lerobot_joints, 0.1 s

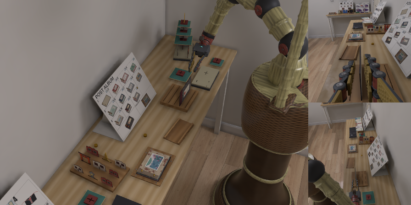R joints 24 65 20 71 50 91 19, 552 -4 163, -23 94 -25, 97 24 -1, 18. Torso joints 412. Base. Camera -338 1459 1447, 46 -57 -67, -79 -62 -1
{"j1.pos": 24.4, "j2.pos": 64.9, "j3.pos": 20.1, "j4.pos": 70.8, "j5.pos": 49.7, "j6.pos": 90.9, "j7.pos": 18.9, "grip.pos": 14, "t1.pos": 411.8, "forward.pos": 0.0, "left.pos": 0.0, "turn_left.pos": 0.0}

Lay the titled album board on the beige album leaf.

{"j1.pos": 24.7, "j2.pos": 67.5, "j3.pos": 19.5, "j4.pos": 68.2, "j5.pos": 48.9, "j6.pos": 91.3, "j7.pos": 19.4, "grip.pos": 14, "t1.pos": 411.9, "forward.pos": 0.0, "left.pos": 0.0, "turn_left.pos": 0.0}
